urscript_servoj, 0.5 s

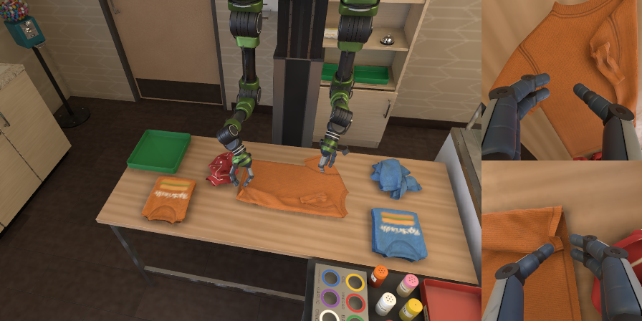R joints 5 -7 108 43 -80 81, 513 -177 44, 42 0 -91, -6 -100 -3, 22, tips 0 -20 146, 12 19 147, -12 19 147. L joints -1 -21 133 16 -68 155, 404 187 106, 12 0 -99, 90 -43 11, 33, tips 0 25 145, 12 -25 146, -12 -25 147. Torso joints 650. Base. Camera 1407 96 1190, -66 -19 -73, -22 97 -6
servoj([0.0800, -0.1207, 1.8884, 0.7450, -1.3999, 1.4106]) # right
rq_move(211) # right
set_thumb([0.000, -0.020, 0.146]) # right
set_index([0.012, 0.019, 0.147]) # right
set_middle([-0.012, 0.019, 0.147]) # right
servoj([-0.0154, -0.3644, 2.3165, 0.2868, -1.1955, 2.6968]) # left
rq_move(189) # left
set_thumb([0.000, 0.025, 0.145]) # left
set_index([0.012, -0.025, 0.146]) # left
set_middle([-0.012, -0.025, 0.147]) # left
set_torso([0.650])
set_base([0.000, 0.000, 0.0000])

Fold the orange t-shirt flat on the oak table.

servoj([0.0748, -0.1471, 2.0061, 0.7173, -1.4727, 1.6649]) # right
set_index([0.012, 0.018, 0.147]) # right
set_middle([-0.012, 0.019, 0.146]) # right
servoj([-0.0086, -0.4375, 2.3721, 0.3190, -1.2575, 2.6647]) # left
rq_move(208) # left
set_thumb([0.000, 0.022, 0.145]) # left
set_index([0.012, -0.021, 0.147]) # left
set_middle([-0.012, -0.021, 0.147]) # left
set_base([0.000, 0.000, -0.0001])
